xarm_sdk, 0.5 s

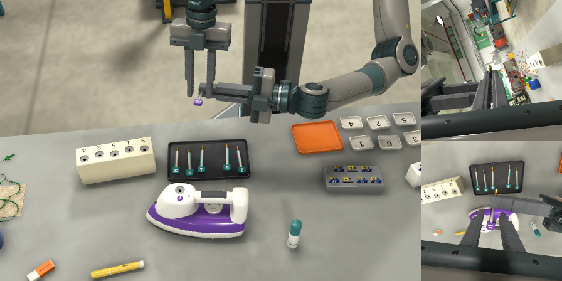R 626 -245 1134, 26 -4 -97, 15 99 0, 34. L 599 -237 1111, -16 -99 -1, 23 -2 -97, 5. Camera 1455 -178 1916, -65 -4 -76, -3 100 -2
right.set_servo_cartesian([626.5, -245.0, 1133.6, 180.0, 15.1, 171.1])
right.set_gripper_position(224)
left.set_servo_cartesian([598.8, -236.7, 1111.4, -90.8, 13.1, 170.9])
left.set_gripper_position(31)

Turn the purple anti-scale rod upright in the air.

right.set_servo_cartesian([599.5, -239.9, 1184.4, 180.0, 15.1, 171.1])
left.set_servo_cartesian([598.7, -236.7, 1111.2, -93.3, 76.3, 168.2])
left.set_gripper_position(2)
